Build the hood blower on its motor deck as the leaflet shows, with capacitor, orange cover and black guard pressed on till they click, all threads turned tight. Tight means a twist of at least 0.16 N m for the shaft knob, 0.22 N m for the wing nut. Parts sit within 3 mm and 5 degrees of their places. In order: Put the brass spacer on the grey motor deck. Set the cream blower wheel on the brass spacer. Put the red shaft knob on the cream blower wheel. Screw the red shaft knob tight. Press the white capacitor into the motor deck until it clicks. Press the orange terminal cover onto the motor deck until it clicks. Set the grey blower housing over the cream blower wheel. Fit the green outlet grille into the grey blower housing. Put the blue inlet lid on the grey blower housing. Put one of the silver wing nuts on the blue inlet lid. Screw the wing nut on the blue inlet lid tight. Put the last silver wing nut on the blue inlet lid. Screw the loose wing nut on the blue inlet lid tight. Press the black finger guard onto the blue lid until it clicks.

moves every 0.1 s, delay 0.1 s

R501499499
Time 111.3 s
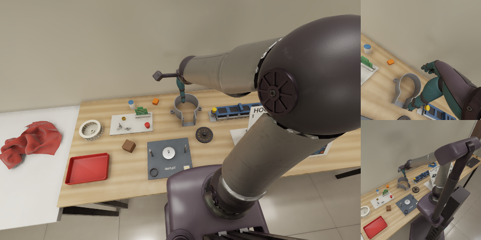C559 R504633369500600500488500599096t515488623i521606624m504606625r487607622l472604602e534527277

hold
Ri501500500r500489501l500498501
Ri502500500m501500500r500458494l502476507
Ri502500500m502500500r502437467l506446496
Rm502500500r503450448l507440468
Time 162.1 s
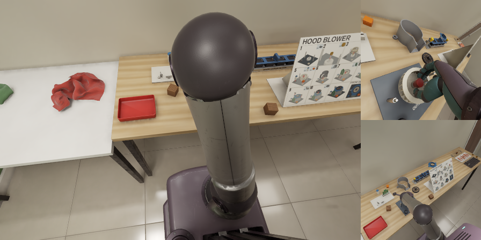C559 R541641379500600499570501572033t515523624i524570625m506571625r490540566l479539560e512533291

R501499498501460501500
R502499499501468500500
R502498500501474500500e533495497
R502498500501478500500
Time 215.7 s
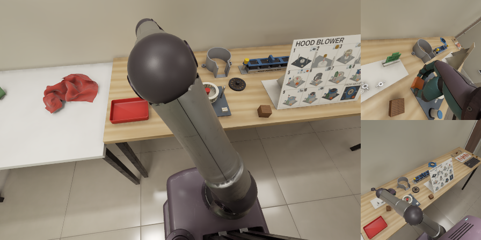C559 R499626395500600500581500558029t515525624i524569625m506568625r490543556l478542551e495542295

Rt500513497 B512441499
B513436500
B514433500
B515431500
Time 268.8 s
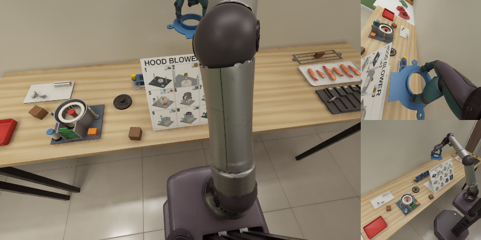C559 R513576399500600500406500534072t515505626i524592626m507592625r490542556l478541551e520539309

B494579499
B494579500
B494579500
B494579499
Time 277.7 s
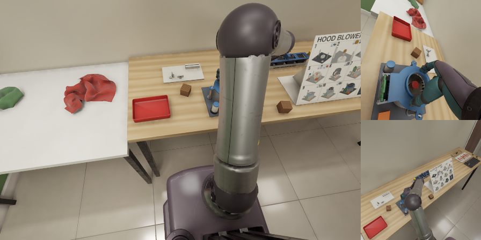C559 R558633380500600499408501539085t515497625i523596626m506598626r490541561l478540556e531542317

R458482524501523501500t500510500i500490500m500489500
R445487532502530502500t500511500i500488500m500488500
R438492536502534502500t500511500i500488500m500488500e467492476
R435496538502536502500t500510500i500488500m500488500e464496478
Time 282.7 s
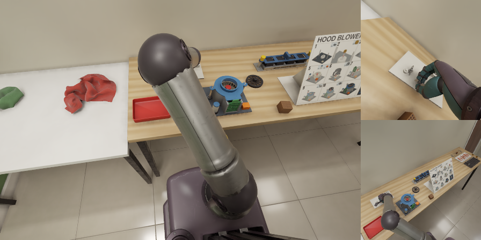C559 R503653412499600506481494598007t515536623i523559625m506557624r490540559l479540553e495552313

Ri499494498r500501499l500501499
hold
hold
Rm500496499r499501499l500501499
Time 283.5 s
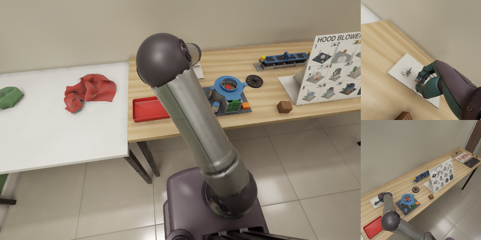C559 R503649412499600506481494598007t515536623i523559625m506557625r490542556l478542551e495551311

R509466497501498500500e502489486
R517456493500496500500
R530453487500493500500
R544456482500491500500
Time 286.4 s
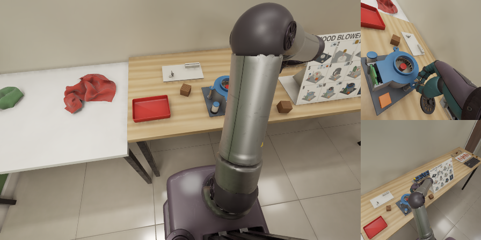C559 R578630383496600504431494572007t516536623i523559625m506557625r490543556l478542551e537542317

R500511500
R500509499
R499506499
R499506499
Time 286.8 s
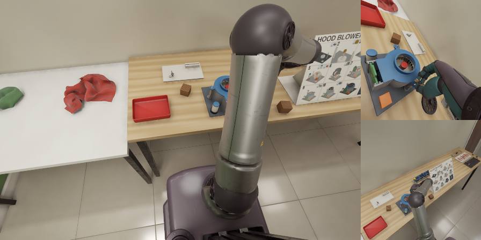C559 R578634383496600504431494572007t516536623i523559625m506557625r490543556l478542551e538543319

R500505499
R500505499
R500504499
R500502499
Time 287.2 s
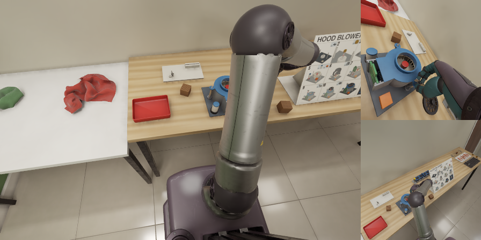C559 R578635383496600504431494572007t516536623i523559625m506557625r490543556l478542551e538544319

hold
hold
R500500498500511500500t501516494i499490496m499493497
R500499498500524500500t501518493i498489496m499492496
R499499498500542500500t501519493i498488496e473483475
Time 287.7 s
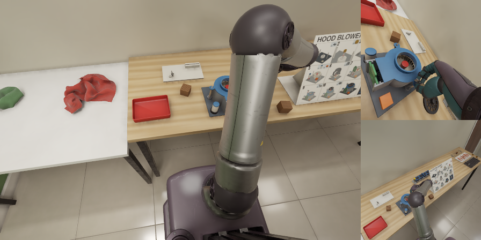C559 R577636383496600504435494576005t516537623i524558624m506556624r490543556l478542551e538543319

R498499498501555500500
R498499498501564500500t503519493
R498500498501566500500t504517493i498491496m500494497e455487464
R498500498500562500500t504515495i498493497m501495498
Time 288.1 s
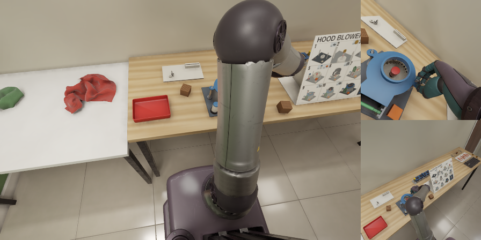C559 R577636383499600506490494599005t514537623i524557625m505556624r490543556l478542551e528538309

R498501498500556500500t504512496m501495498e438513494
R498501499500551499500t504511496
R498500500500548499500t503510497
R498499501500547498500e401582533
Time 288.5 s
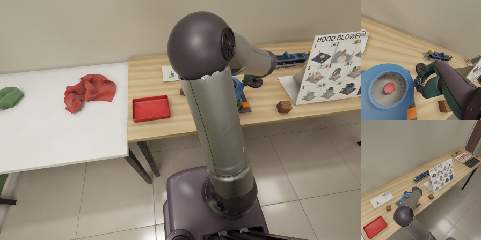C559 R577636383502600505551495586006t515537623i524559625m506557625r490543556l478542551e510539305

R498499501500548499500t503513495i498490496m499493497
R498499501500551499500t503514495i498490497
R498500501500554499500i498491497e452608536
R499500501499559499500
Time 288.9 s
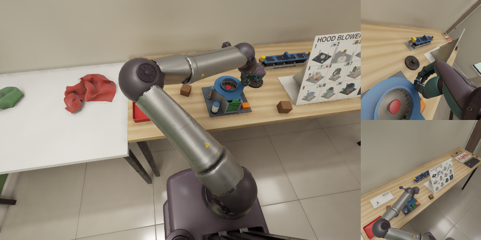C559 R577636383505600503589494546006t515537623i524558625m506557625r490543556l478542551e481567316

R499500501499563500500e501584542
R500500501499558500500t503512496i498492497m500493497
R500500500499548500500t502509497i499494498m500494498
R500499499499531500500t501503499i500498499m500497499
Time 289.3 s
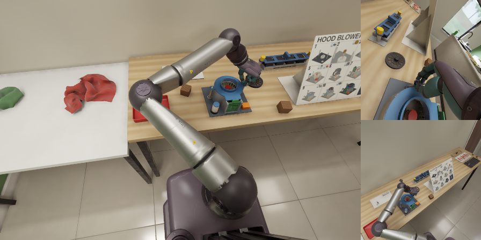C559 R576636383506600500598494482006t516537623i524558625m506558625r490543556l478542551e477595328

R500497499t500499500i500501500m500501500
R502493500t500497500i500503500m500502499
R504487502t500495500i500504500m500504499
R504485502499490500500t500494500i499506500m500506499r500498504l500499501
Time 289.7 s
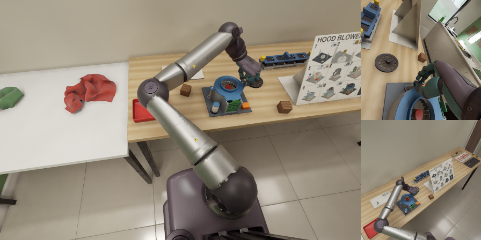C559 R577634384506600498593494463011t515535623i524560625m506561625r490543556l478542551e482599333

R503485502499477500500t500494501i500504500m500505500r500499504l501498505e491484488
R500490500500459500500r500497504l500498504e480472473
R499494498500445501500i500501500r500499505l500500504e479454462
R498498497500438500500r500499505l501499504e489433456
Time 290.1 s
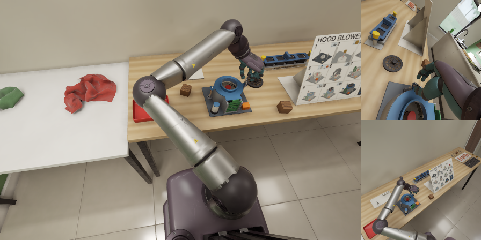C559 R577630385506600499599494491022t515529624i524565625m506566625r490540561l478540555e480594330

R499499497500438499500r500501503l501499504
R500500497501441499500r500500502
R500500497501445500500e557398456
R500501496501449500500m501500500r500500501l500500501
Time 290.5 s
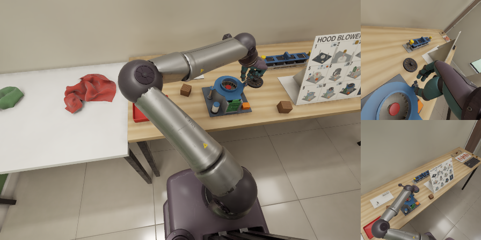C559 R577630384504600503582495557023t515528624i524566625m506566625r490540565l479539559e481568316

R500501496501449500500
R500500497501447499500e600434464
R500497497501444499500
R501495498501438499500e570482499
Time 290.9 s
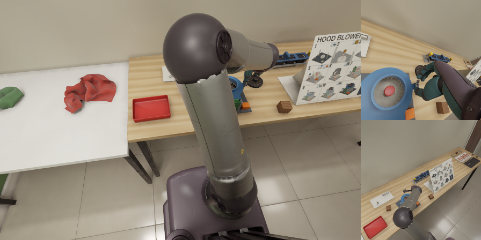C559 R576631384501600504537495593023t515528624i524566625m507566625r490540566l478539560e508539303

R501495498502433500500e555500521
R502497498502430501500e546513538
R502499497501429501500
R503500496500428501500
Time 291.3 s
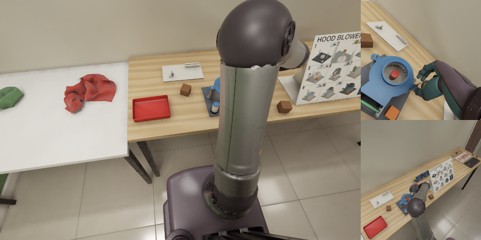C559 R576629384499600506465494593023t515528624i524566625m507566625r490540566l478539560e529536306

R503501496499431501500e540532548
R504504496499440502500e533532542
R503508496499453502500e524529534
R502513497499471501500
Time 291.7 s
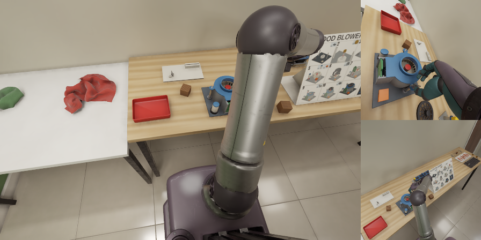C559 R576630383495600504411494545023t515528624i524566625m507566625r490540566l478539560e541544320

R501515497t500505500i500496500m500495500
R500514498
R500511498t500505500i500496500m500495500
Rt500504500i500496500m500495500
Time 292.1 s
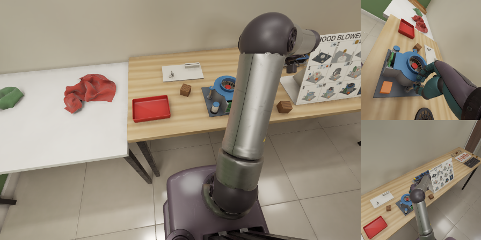C559 R577634382494600502404494528015t515532624i524562625m507562625r490540566l478539560e545550326

Rt500503500i500496500
Rt500501500i500501500m499500500
Rt502521492i498492497m499491495r500500498l501500498
Rt504536481i497485493m499483490r500500497
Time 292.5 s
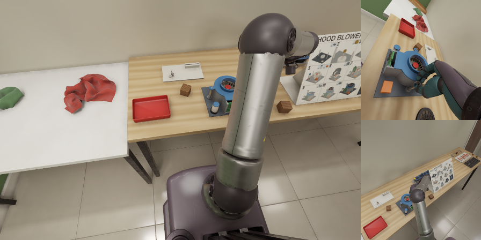C559 R577635382494600502404494528011t515534625i524560625m506560625r490540566l478539560e546550326

Rt504536480i497484493m499482490l501500497
R499499500500507500500t501532483i498488495m498480490r500500497
R498499500500519500500t498526487i499491496m496482491r500500497l501500497
R498499500500536500500t496520491i500493497m498485493r500500497
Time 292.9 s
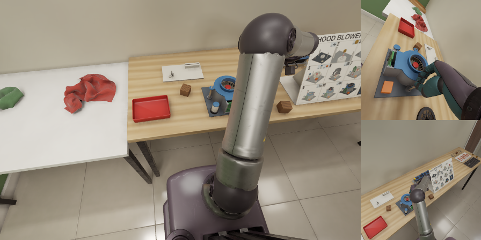C559 R577636382494600502406494534000t521541622i522555623m505558624r490540562l479539556e545549325

R498499500500552500500t495521490i499492496r500500497l500501498e473475472
R497499500500563500500t493518492i499495498m498489495r500501497l500500498
R497499501501569500500t492511496i500498500m500491496l500500498
R498500502501571500500t492513495r500501498l500501498e458474455
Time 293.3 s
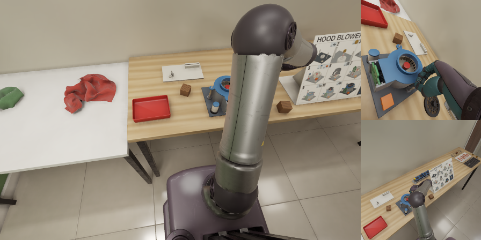C559 R576636383496600504437494578001t520540623i522554623m506558625r490541559l479539553e538543319

R499500502500571500500t493515493i500498499r500501498
R500500501500567499500
R501501501500560499500t494514494i499500500r499501499l500501499e451499481
R502501501500554499500t496518493i499498500m499487494r499501499
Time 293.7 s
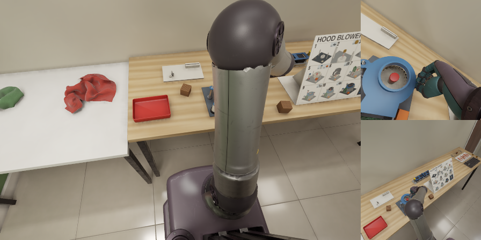C559 R576636384500600505510495599003t516539623i523553623m506559625r490542557l479541552e525536305

R502501502500550499500t498523490i499495498m499483491e419537517
R503500502500548498500m499482491r500501499
R503499501500547498500t497521490
R503499501500548498500t497521491m500483492e411601539
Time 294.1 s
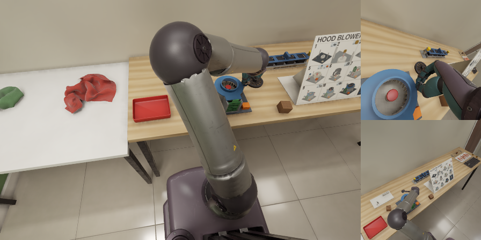C559 R576636384503600505563495578002t516540623i522553623m505560625r490543556l478541551e503544307

R504499500500551499500
R504499500499553499500
R504500499499559499500t496520491i500497499m499485492
R504500499499563499500t496518492i500499499m498486493e503580542
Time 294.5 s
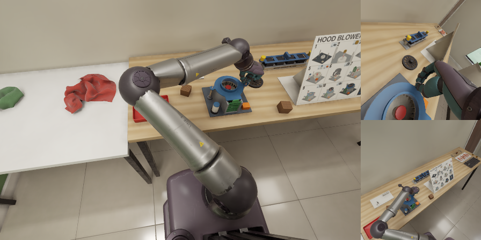C559 R577636385505600503595494532002t516539623i522552623m507560625r490543556l478541551e478576319

R504500498499559499500t496516493i500501500m498488494e517561540
R504500497499549499500t497512496m499490496e524539534
R503499496499531500500t499504499i500499500m501496499e520518522
R502497496t500499500i501500500m501501500e513505512
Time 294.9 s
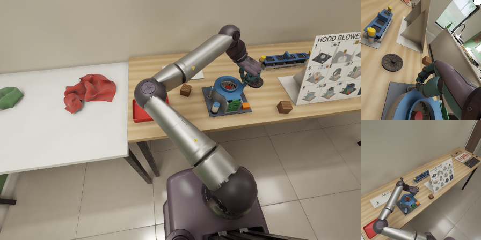C559 R577635385507600499595493470004t515538623i523553623m506561626r490543556l478541551e480597331

R501492497t500498499i500503500m501503499e506500505
R501488498499499501500t500496499i500505500m500505499e503494501
R500486499499489501500t499492500i500508502r500498504l500500503e495488493
R500487499499476501500t500493501i501508502r500499504l500499503e487482484
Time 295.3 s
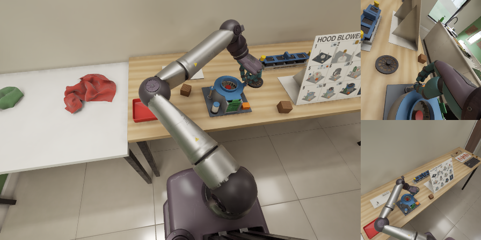C559 R577633384506600498593494464012t515534623i523557623m507565625r490543556l478541551e483598334

R499490499500457500500i501507502r500498507l501498506
R499494498500444500500m499500500l500499504
R498498498500438500500r500500504l500500503e491431456
R499499497500439499500r500500502l500500502
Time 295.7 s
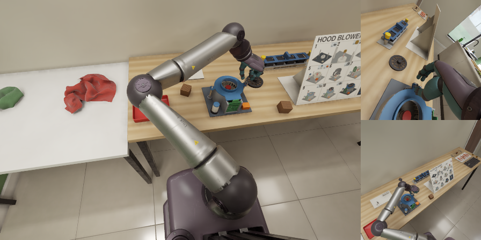C559 R577630385505600500599495510022t515528624i524565625m506566625r490540563l478540557e478588326

R499500497501443499500i500501500r500500502
R500500497501447499500
R500501497501449500500r500500501l501500501e581404456
R500501497500449500500r500500501
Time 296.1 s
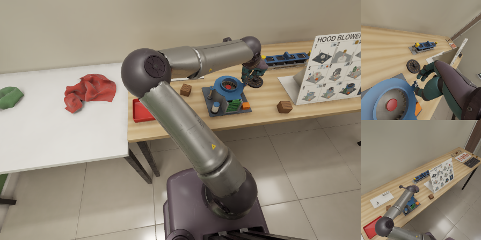C559 R576630384504600504573495568023t515528624i524566625m506566625r490540565l478539559e486559312

R500500497500447500500
R500497497501444499500e590459477
R501495497502438499500
R501495498502433500500e554500520
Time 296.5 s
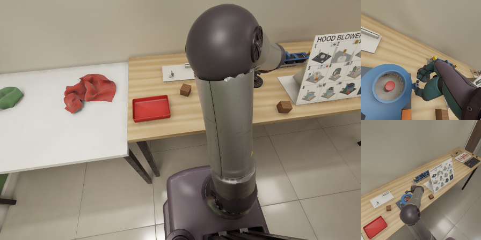C559 R576631384501600504522496597023t515528624i524566625m506566625r490540566l479540559e517535301

R502496498502430501500e545513538
R502499497501429501500e541523548
R503500496500428501500
R503502496500431501500
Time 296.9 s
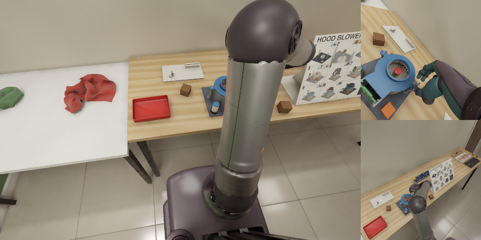C559 R576629383498600505447494585023t515528624i524566625m506566625r490540566l479540559e533537309

R504505496499440502500
R503508496499453502500e525529534
R502513496499471501500
R500515497499486501500t500504500i500496500m500495500
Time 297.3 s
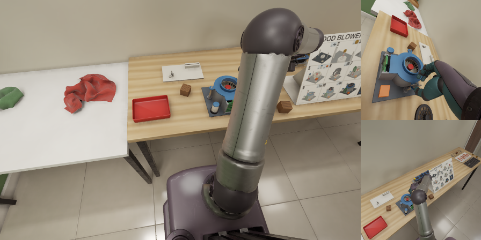C559 R576631383494600503406494534023t515528624i524566625m506566625r490540566l479540559e544546322

R500514498
R500510499t500504500i500496500m500495500
Rt500503500i500496500m500495500
Rt500503500i500496500
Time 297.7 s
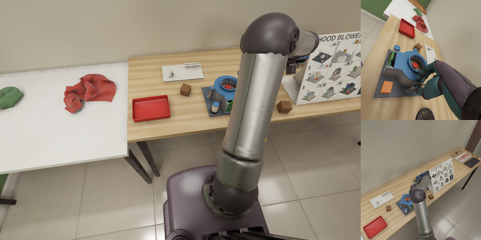C559 R577635382494600502404493528014t515532624i524561625m506561625r490540566l479540559e546550326

Rt500503500
Rt501511496i499496498m500495497r500500499
Rt503529487i497488495m499486492r500500497l500500498
Rt505541476i496482491m499479487
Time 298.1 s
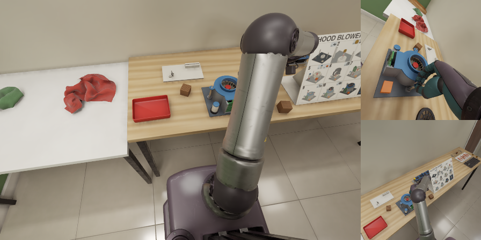C559 R577635382494600502404494528007t516535624i523556624m506559625r490540566l479540559e546550326

Rt503533483i498488495m499481490r500500497l501500497
R499499500500503500500t502533481i499487494m500479488r500500497
R499499500500513500500l501501498
R498499499500526500500t499528485i498490495m500482490r500500497l500500498
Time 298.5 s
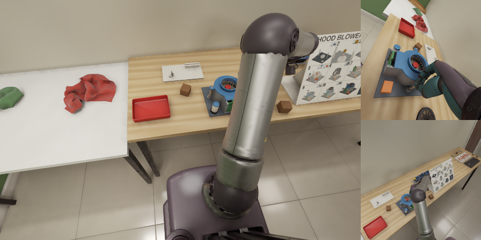C559 R577636382494600502405493529001t519539622i523553623m505558624r490540562l479540556e546550326

R497499500500544499500t497524488i498492496m500485492l500500498e477477476
R497499501500558499500t496520491i499494498m502487494r500501497l500500498
R497499501500567499500t495518491i499493497m503489494r500501497l500501498
R497499501501570500500t494519491i499495497m501489494l500501498e459472456
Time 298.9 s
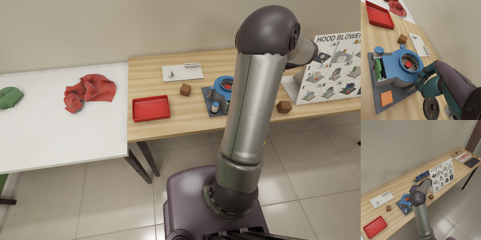C559 R576636383496600504429494571002t519538623i522552623m506557625r490541559l479540553e541544320

R498500501501571500500t494519492i500498499m500491495r500501498
R499500502501570500500t495519493m500490495l500501499
R499500502500564500500t498523490m499487493r499501499l500501499e455493472
R500501502500558499500t500524490m498485493r499501499
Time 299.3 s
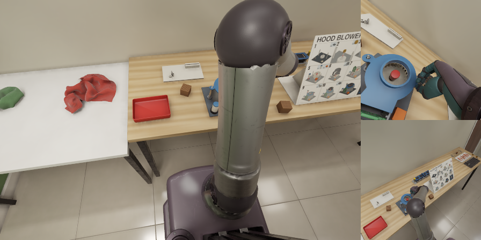C559 R576636384499600506501494600004t514536623i522551622m507559625r490542556l478541551e528536306

R501501502500552499500t501523491e428524508
R502500502500550499500t502523490i499498499m499483492r500501500
R502500502500548499500
R502499503500548498500
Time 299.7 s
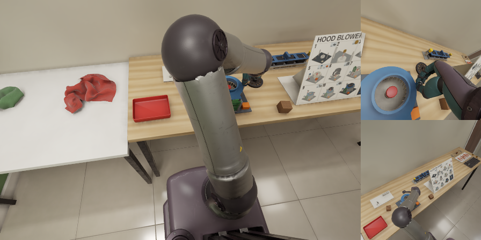C559 R576636384502600504557495582002t515538623i522551622m506560625r490543556l478542551e508541306

R502499502500550498500e417606539
R503499502500552498500
R503499501500556499500t500521490m499483491
R504499501500562499500e492590542
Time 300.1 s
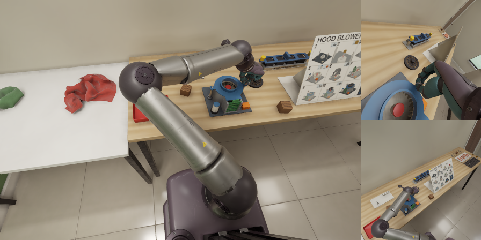C559 R577636385505600502595495532003t515538623i522551622m506560625r490543556l478542551e477579321

R504499500500562499500e510570541
R504500499499555499500e522549538
R503499498499540499500t500511496i500499499m500491496e522528528
R503497498499523500500t500500501i500499500m500499500
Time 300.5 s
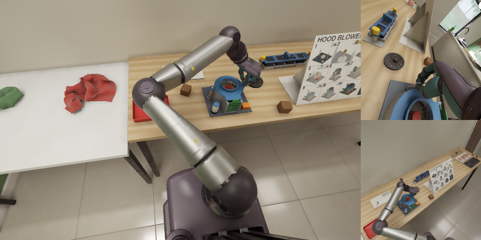C559 R577636385506600499597494476003t515538622i522551622m505560625r490543556l478542551e479595330

R502494498t500498500i500502500m500502500
R501489498t500497500i500505501m500504500
R501486498500494500500t500495499i500509501m500505499r500499502l500499501
R500485499500483500500t500493501i501509502r500500504l501497503
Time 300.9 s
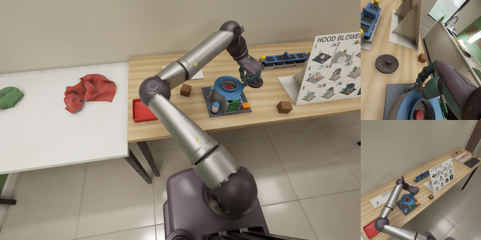C559 R577634384506600498593494463010t514535623i522555623m505563625r490543556l478542551e483598334

R500488499500466500500t501495501i501508502m501502500r500499503l500499504e482477477
R498492499500450500500t501497501i501505502r500498506l500499503
R498496498500440500500i501503501r500498505l500501504
R498498497500438499500r500499505l501499504
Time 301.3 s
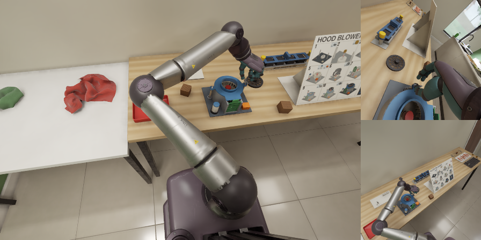C559 R577630385505600500599495510022t515528624i523564625m506566625r490540563l478540556e477585324

R499500497501441499500i500501500r500500502l501499504e524408455
R500501497501445499500r500500502
R501501497501448500500
R501501497500450500500e593409457
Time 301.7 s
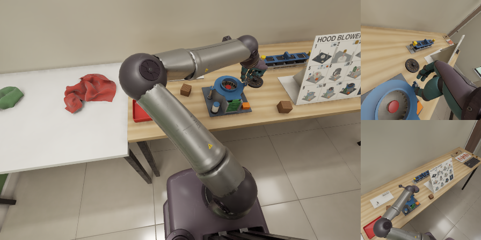C559 R576630384504600503578495563023t515528624i523565625m506566625r490540566l479539559e484562313

R501499497500448500500e603426460
R500498497501446499500
R500496497502441499500e579473487
R500495497502436500500e560493509
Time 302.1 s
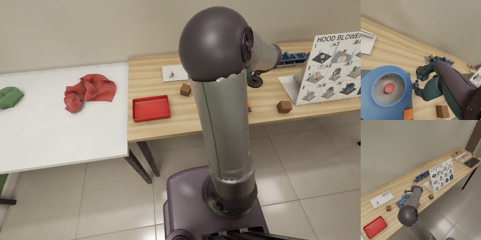C559 R576631384501600504530496595023t515528624i523565625m506566625r490540566l479539560e514536301

R501496498502431500500e547508530
R502498498501429501500e543518544
R503500497501428501500
R504501496500428501500
